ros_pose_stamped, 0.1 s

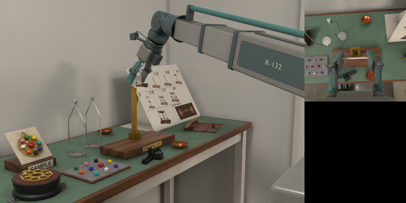R 798 -268 253, 55 -1 -84, -2 -100 0, 55. Base. Camera -23 765 385, 58 -80 -16, -81 -59 0
pose: {position: {x: 0.7983, y: -0.2681, z: 0.2531}, orientation: {x: 0.959, y: -0.011, z: 0.285, w: 0.003}}
gripper: {position: 0.0549}
base: {forward: 0.0000, left: 0.0000, turn_left: 0.000}

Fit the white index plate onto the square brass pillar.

pose: {position: {x: 0.7974, y: -0.2686, z: 0.2375}, orientation: {x: 0.959, y: -0.014, z: 0.285, w: 0.004}}
gripper: {position: 0.0451}
base: {forward: -0.0001, left: 0.0000, turn_left: 0.000}
